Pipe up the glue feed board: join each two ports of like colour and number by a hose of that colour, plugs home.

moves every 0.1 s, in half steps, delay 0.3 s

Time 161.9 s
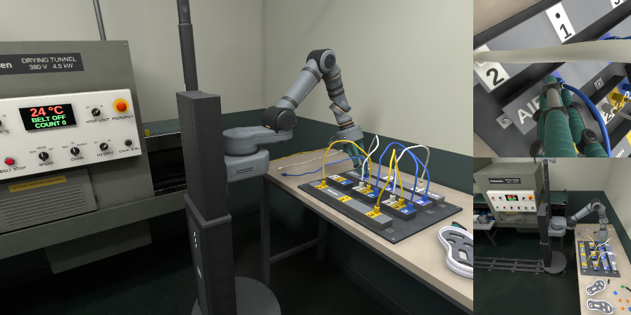C520 R634622514530590467558456431016e583507522

hold
R500500502
R498492504
R495482508500500502500
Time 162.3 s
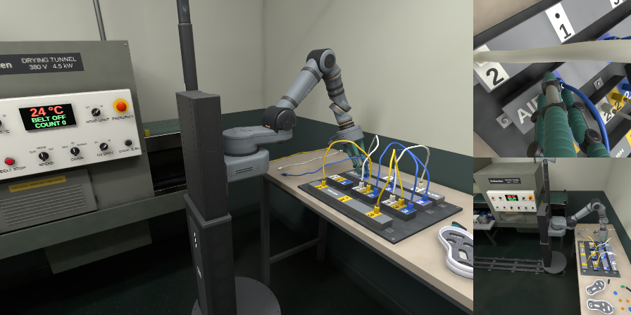C520 R634622514530590467558456431023e583507522

R489462513502500504500
R482442521502498504506
R477418528503498506500
R473402534503500506500
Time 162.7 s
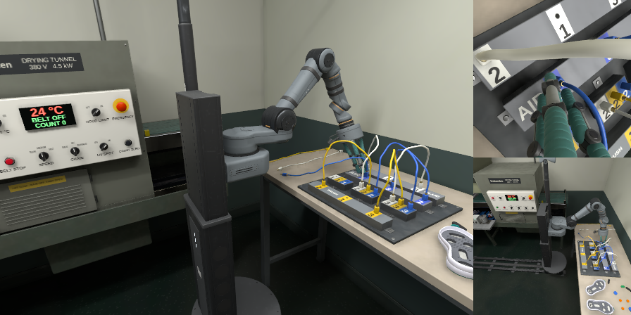C520 R633620515529590467558456431023e581505522

R471392538503502506500
R470388540503504506500
R470386542505506507500
R468392543505506507500
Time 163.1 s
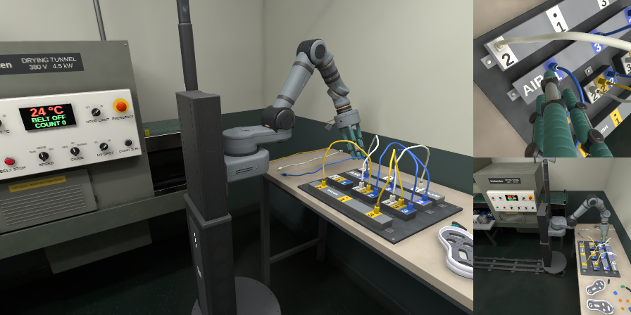C520 R628603521526592470560460431029e571497520

R461414553512502519500
R452450566521496532500
R452506570528488545500
R452558566534482551500
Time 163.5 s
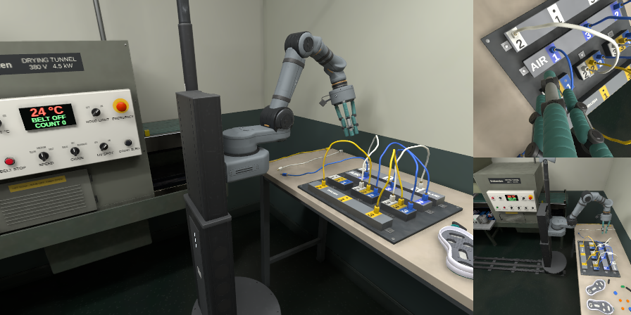C520 R621579530522594473560466427029e559491518

R455588558538480551500
R458594548542480550540
R457590536544478550540
R457586528544478546540
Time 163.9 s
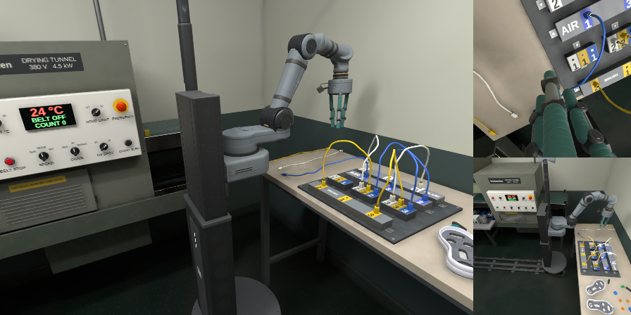C520 R611578544494600493571499430029e566494519

R445580531540474544540
R432570538535470541536
R439560537525474532500
R458552526520482524500
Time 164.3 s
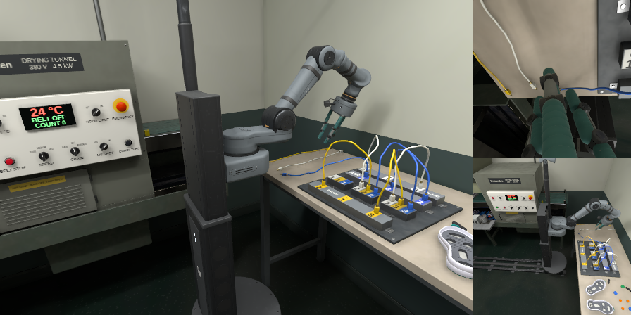C520 R601596553458589517573545449042e584506518

R479536512513490515500
R492524503507496509500
R498512500
R500504500502500500500
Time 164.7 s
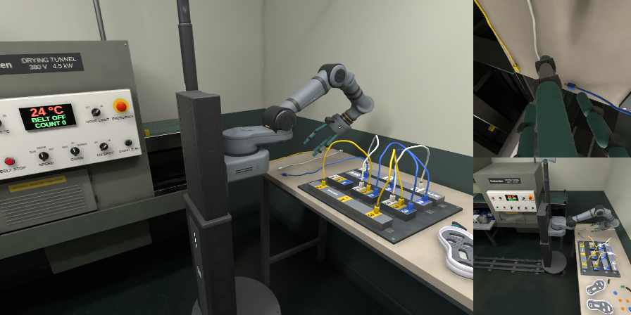C520 R589610560433571523566571474077e595522523

hold
hold
R500500500500500500540
R500500500500500500540
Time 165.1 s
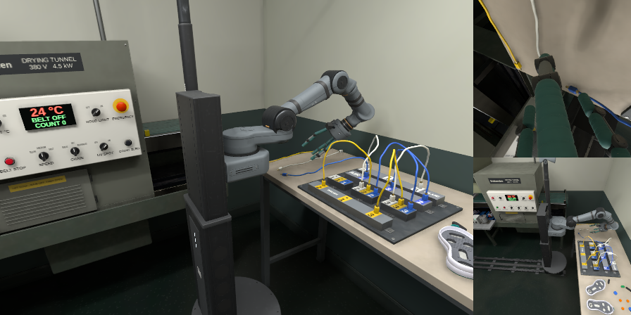C520 R588613561430567524563574478077e598527524

R500500500500500500540
R500500498500500500537
hold
R500500500
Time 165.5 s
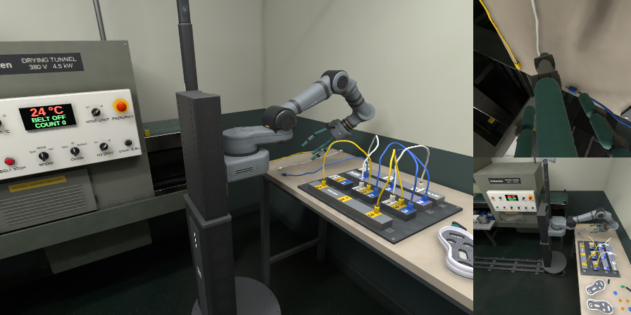C520 R588613561430567524564574478083e598527524

hold
hold
hold
hold
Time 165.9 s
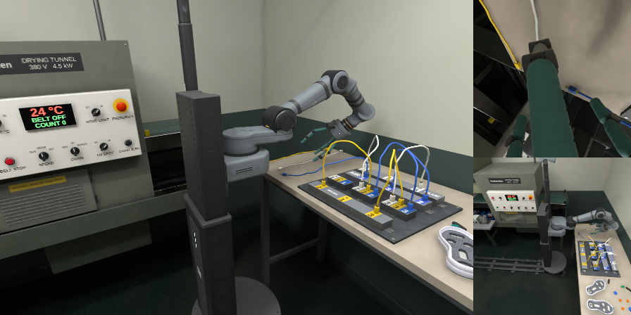C520 R588613560430567524564574478116e598527523

R502490498498500500460
R506478497496498498460
R510462497490492495460
R512452495483484492460
R510454495471474487460
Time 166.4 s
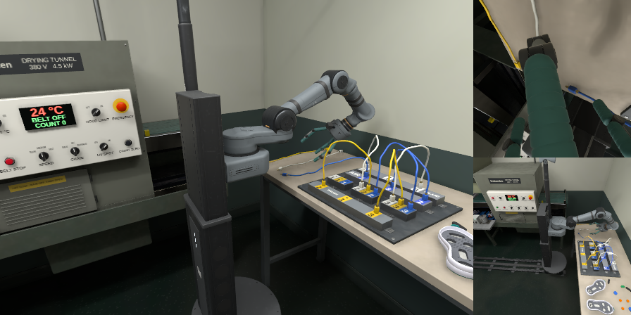C520 R588612560430567524564574478120e598526523

R507464495465466487460
R502474496463464491460
R501482494461466491460
R495490490459470488460
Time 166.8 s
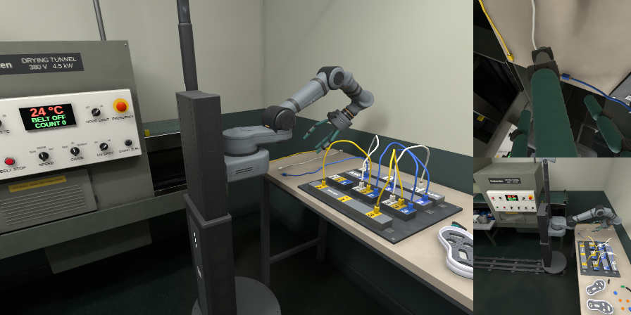C520 R591603559433574507571567477091e594523528

R488498481459476484466
R480510474468490477500
R474520472478504472500
R473526469490514473500
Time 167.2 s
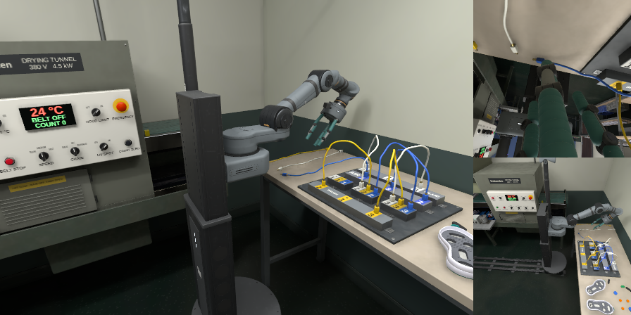C520 R591599557442576471581554478055e588527544

R470528471500522476500
R466528473508530481500
R462526473513538489500
R458520470524542502500
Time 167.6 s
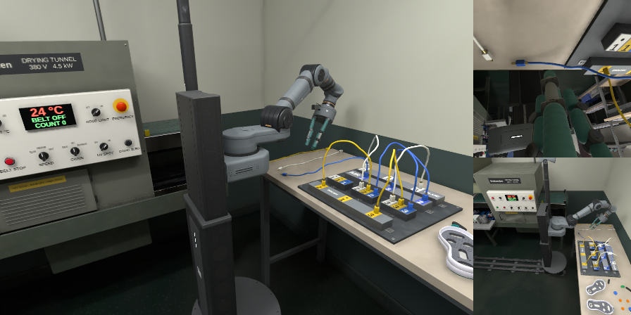C520 R586602552456579457589533470030e580519545

R458510470535542513500e506470386
R465502469541538512500e501472378
R467498467545536508500e493466379
R467498469546534506500
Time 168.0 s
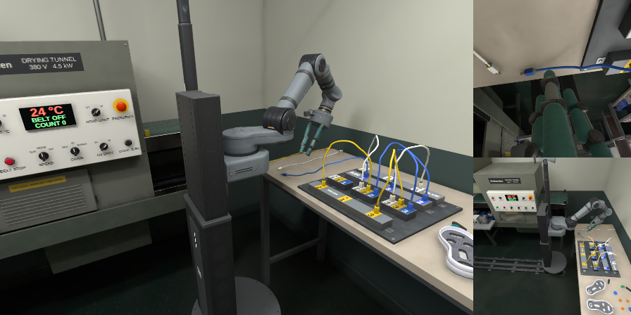C520 R577608546454586477581530450030e577509530

R466504471544534504500
R468518475540530503500
R468534481536526505500
R472548494526518504500
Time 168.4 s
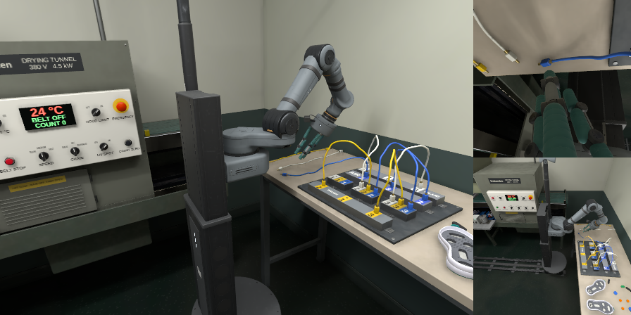C520 R570609539447583517564552443030e576503505

R480552504514512501500
R487542507506506501500
R492528505
hold
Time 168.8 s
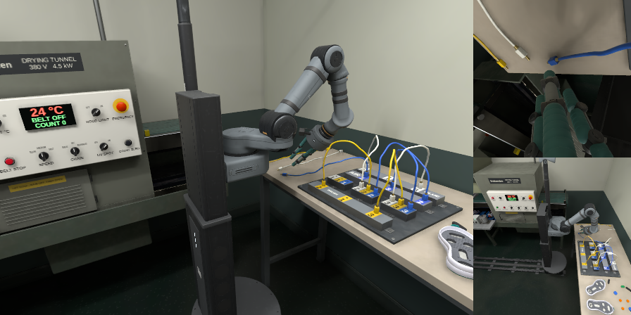C520 R563615535451574547551568447030e579506491

R500504502
hold
hold
R491512511511498509496
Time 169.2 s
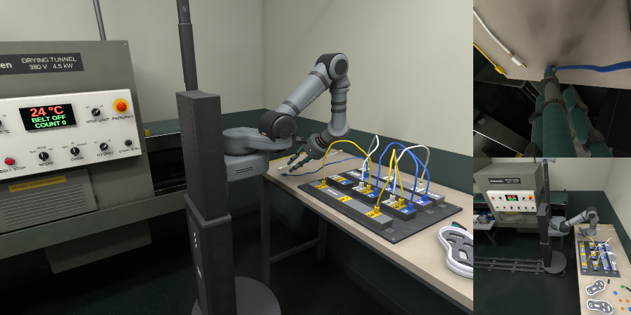C520 R561622536452572550550569448030e583512492

R482526525521496516500
R479534528521496518500
R479532528515496515500
R482528521
R489526511504500502500
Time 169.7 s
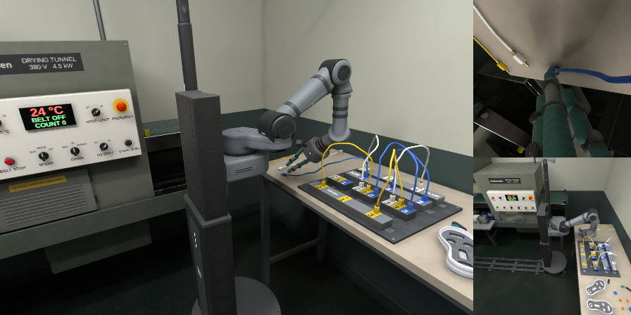C520 R559625538447565554546576454026e588519494

R496516504
hold
R500500500
hold
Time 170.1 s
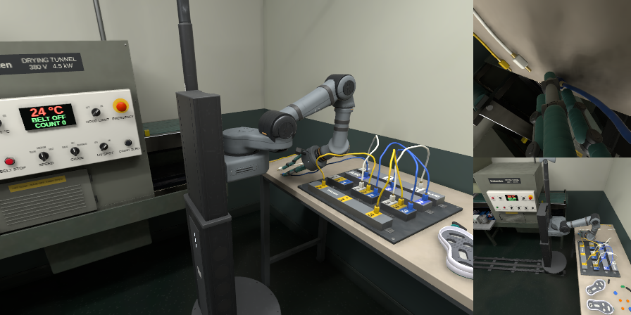C520 R555631543441557557541582460026e594530497

hold
R500502500500500500494
R500502500502500500490
hold
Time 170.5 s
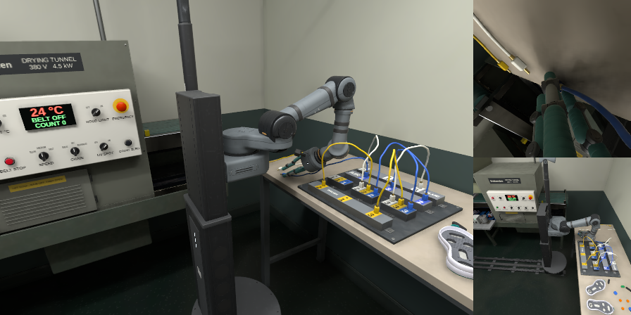C520 R555632543441557558541582460026e594531498

hold
hold
R500498500498500500482
R502490496
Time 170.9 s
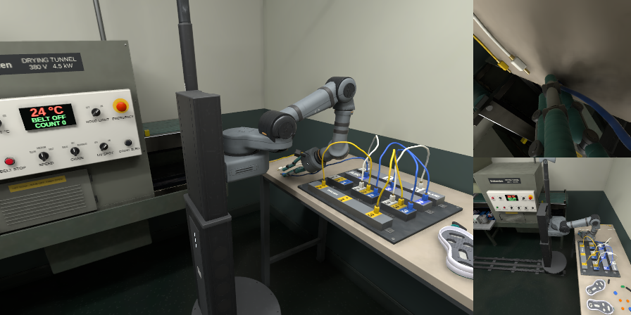C520 R555632543441556558541583461018e594532497

R505478494496500498500
R517456489492500495500
R529442485484500495500
R552448480473496492500
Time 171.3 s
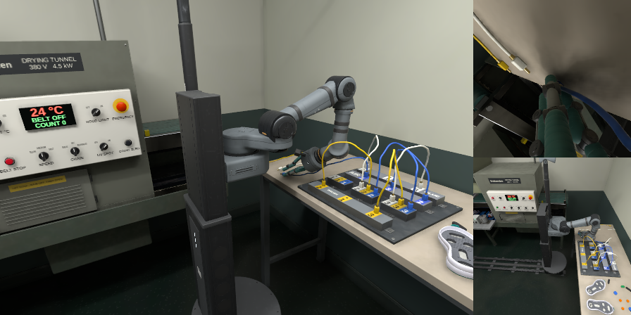C520 R555631543441557558541582460017e594530497

R572464478463494489500
R590490480453492486500
R602512477445494481500
R610508461442500473500
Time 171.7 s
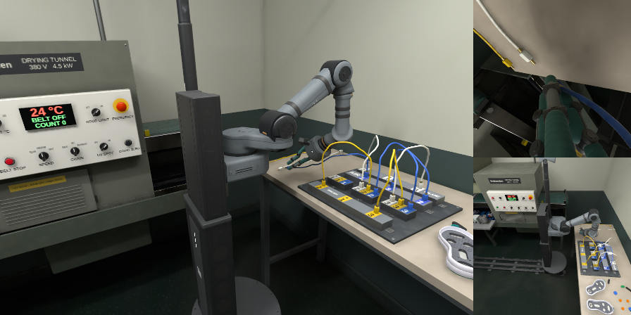C520 R562621539445567550546574451016e587515495

R609490445443508461500
R597466428450514451500
R579448419454516448500
R567440422454516448500
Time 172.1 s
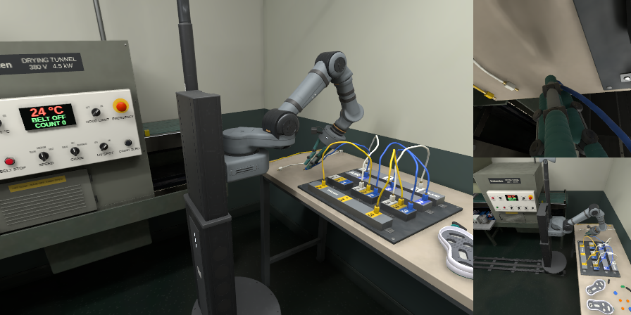C520 R583620534454586519555545430016e585509503

R560446431454514450500
R553466440458512456500
R547490450463510461500
R533516463471508469500
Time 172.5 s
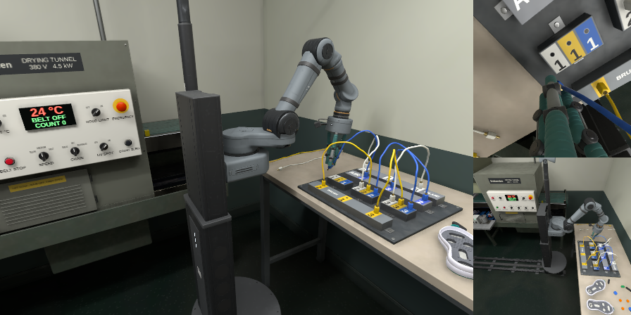C520 R600610517489599491554499416016e571497502

R520534476480504478500
R511534487489502489500
R505524494494500495500
R500512498498500498500
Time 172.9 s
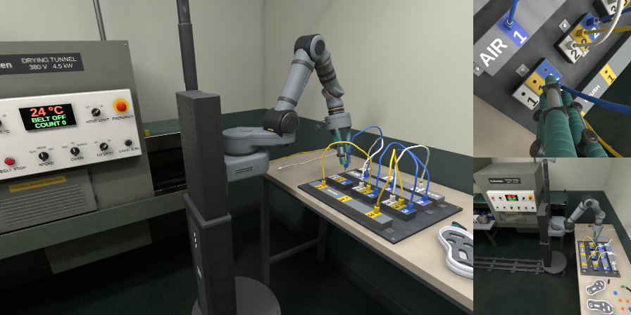C520 R610607507515593466541463417016e567496507

hold
hold
hold
hold
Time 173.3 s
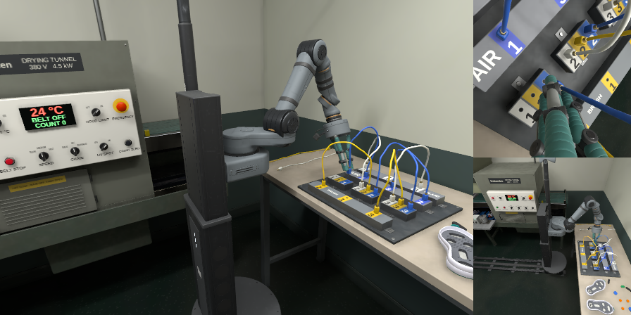C520 R611613505520590461538456419016e570499511

R502514498502500496500e501510492
R502526498505500494500e505514494
R500526498
R500520502502500498500
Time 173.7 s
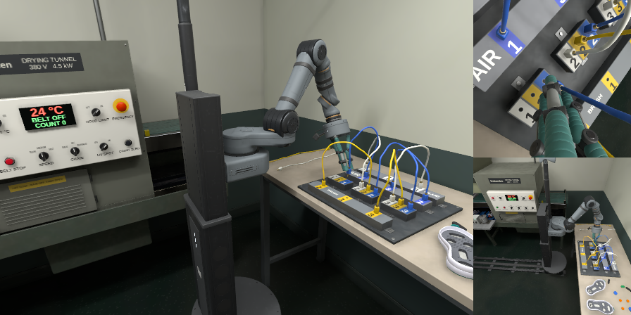C520 R611613505520590461538456419016e570499511

R500520502
R500520500
R500512500
hold
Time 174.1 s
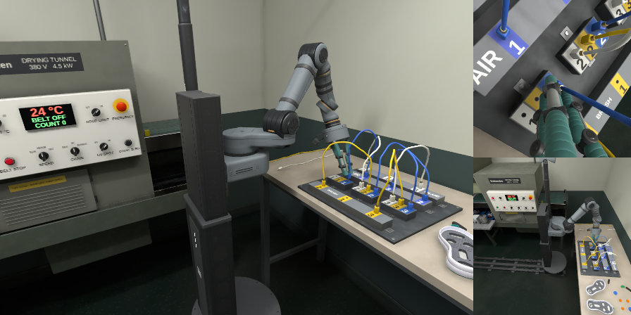C520 R612619505522590463537457418016e571501511

hold
hold
R502520498502500502500
R502530498504500502500
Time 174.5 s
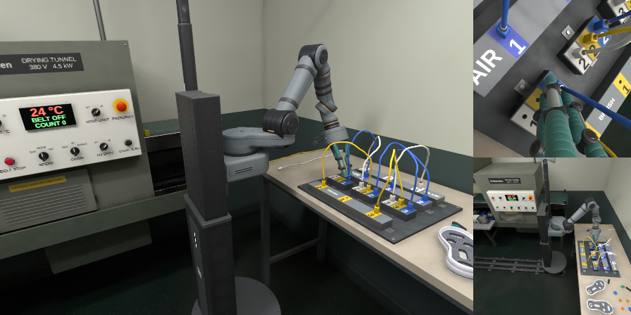C520 R611620505523590462536456418016e572503512

R502534498
R502538498
R502538498
hold
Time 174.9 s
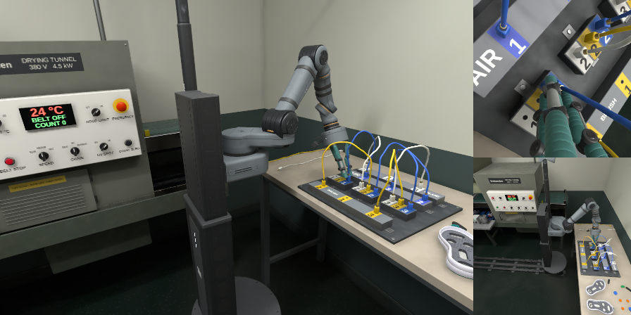C520 R611621505524590462536456418016e573504513

hold
hold
R502514498502500502500
R502502498500500500500
R502498498
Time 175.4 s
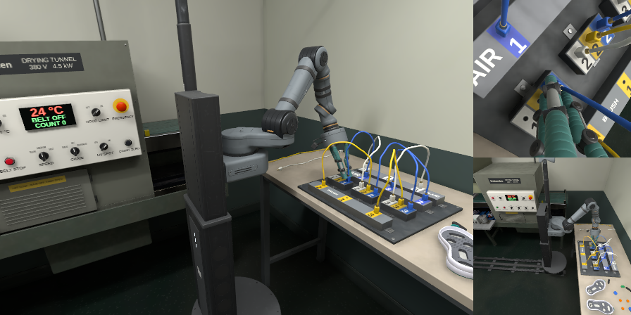C520 R611622505524589462536455418016e573505514

hold
hold
hold
R502498498500500500510
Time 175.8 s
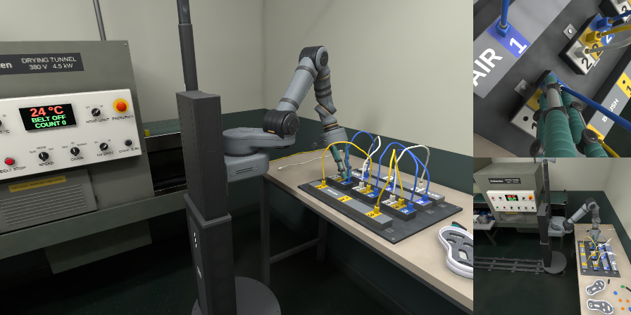C520 R611622505524589462536455418016e573504513

R502498498500500500508
hold
hold
hold
R496494504
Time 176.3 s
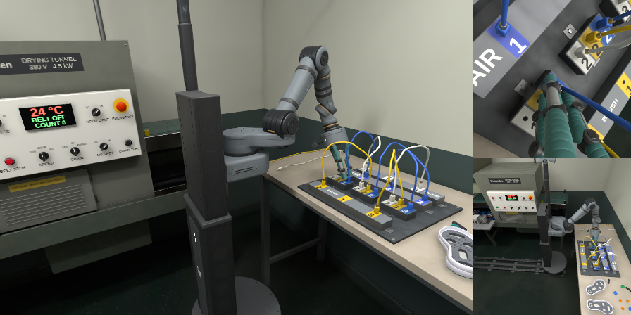C520 R611622505523590462536456418023e573504513

R493484507498498502500
R491464515498496504500
R488446525497494508506
R483424535495490510500
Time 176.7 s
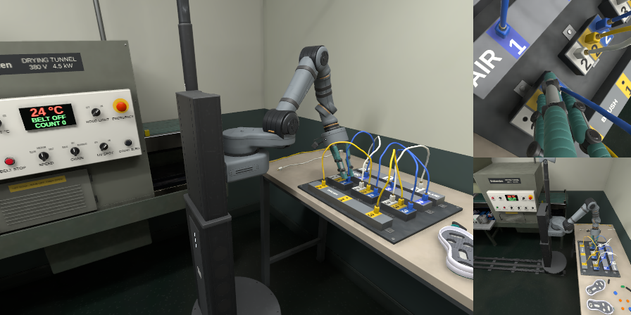C520 R611621505523589462536456418024e573504513

R480408542493488511500
R475402554490484517500
R470408564486480521500
R455444578485474533500
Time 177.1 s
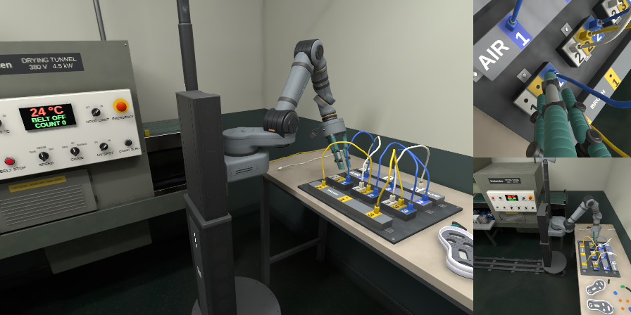C520 R609610510521590461542456421028e566497513

R440488589486470547500
R432524592489468555500
R428542592493468558500
R426550590499466556500
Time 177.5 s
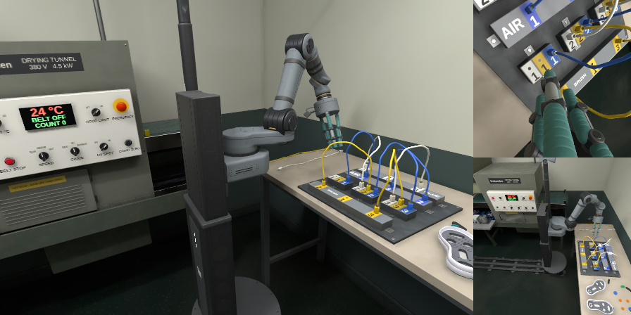C520 R601592523513590457561459432030e560493517

R430550588503468556500
R432548586509468557500
R436548587515468556500
R440544585519468554500
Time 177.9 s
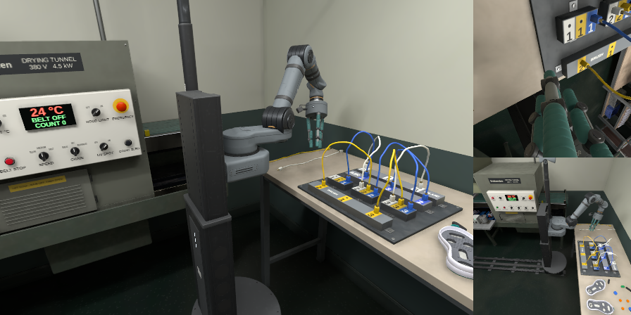C520 R586599543487587452587486452030e566503538

R440542585522468552500
R440536587526468550500
R442530589528468551500
R444516589526472546500
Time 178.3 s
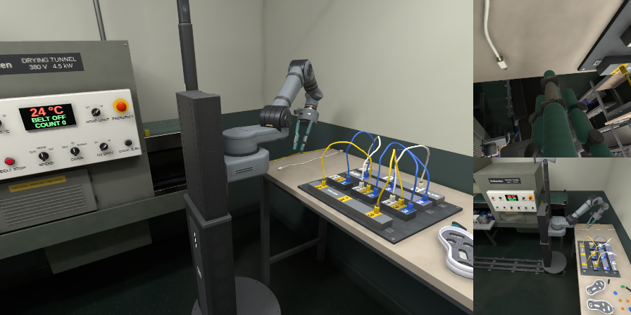C520 R572609561464580453593527475030e570517555

R444504585525474540500
R443504577523474536500
R444512567523476534500
R450532546519480530500
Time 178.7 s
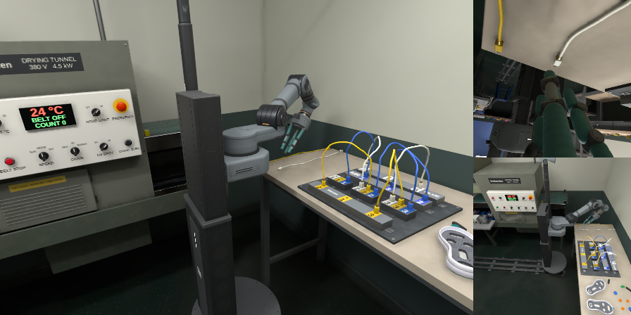C520 R559614580446572456579562504030e570533569

R460548521516486523500
R474546504511492517500
R486532497505496508500
R496518498
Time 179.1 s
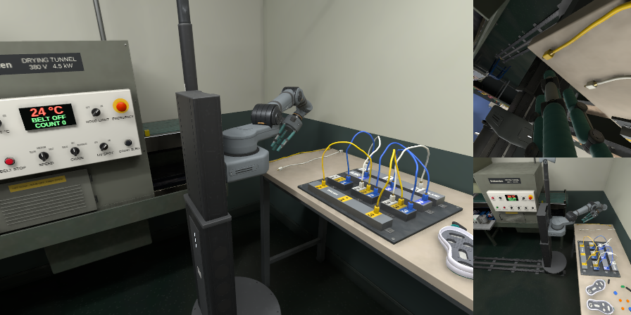C520 R547617593437564455558577527030e565548579

hold
hold
hold
R485510489502502500496
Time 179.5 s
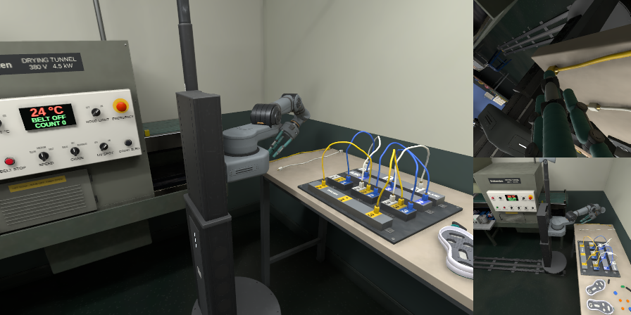C520 R542624594434560455550580533030e565554581

R470518479
R464518475500502500500
R466520477500502500500
R475524484e497498490
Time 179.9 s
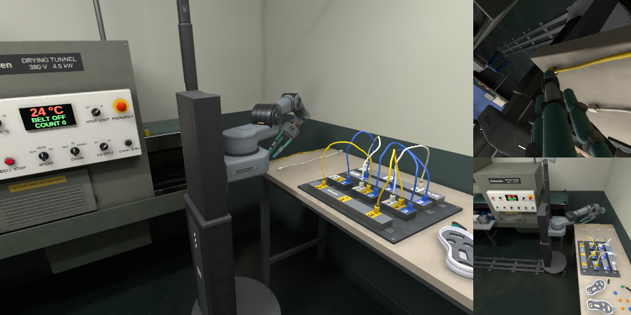C520 R541625593434560456550580533030e565553580

R487524491
R496516496
hold
hold
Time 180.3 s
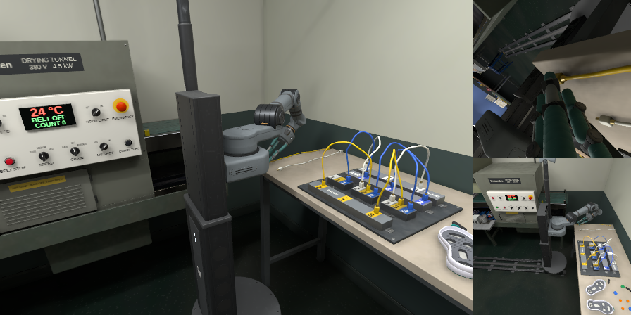C520 R534630588433560457551580533026e564549578

hold
R500502500500500500494
R500504500500500500490
R500504500
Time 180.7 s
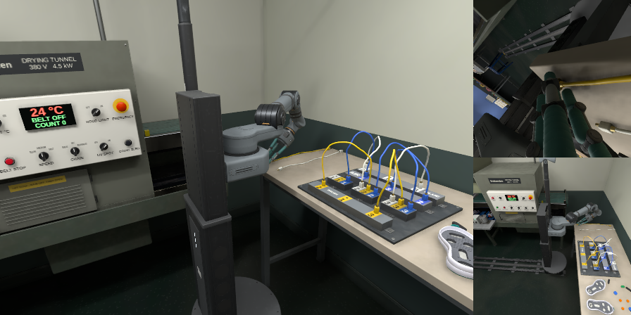C520 R534632587433560457551580533026e564550578

hold
hold
R500500500500500500482
R500490500500500498500
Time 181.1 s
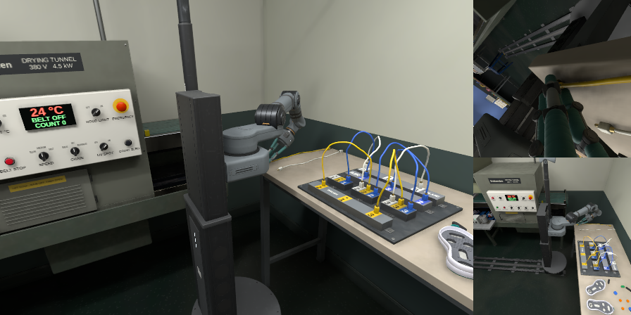C520 R534633587433560457551580533018e564551578

R502476498499502494500
R509456487493502483500
R517442471488502475500
R531446444483502460500
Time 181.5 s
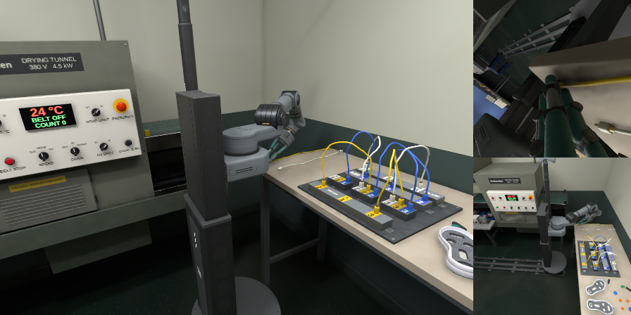C520 R534632587433561457551580533017e564550578

R545460422476504450500
R557480405475504444500
R563494399475504440500
R571500398481506436500
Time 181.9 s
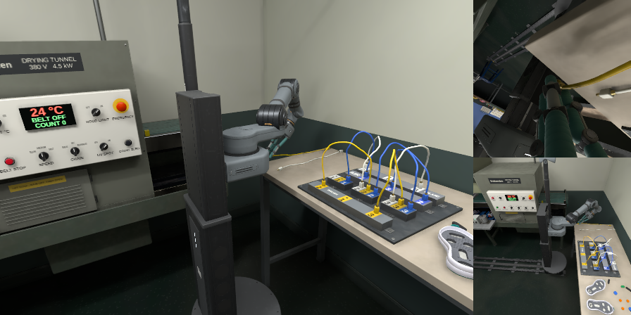C520 R538622581445570454567570526016e561533573

R577502400487508437500
R585502405497512438500
R592502412505514438500
R594498418513518441500e498462413
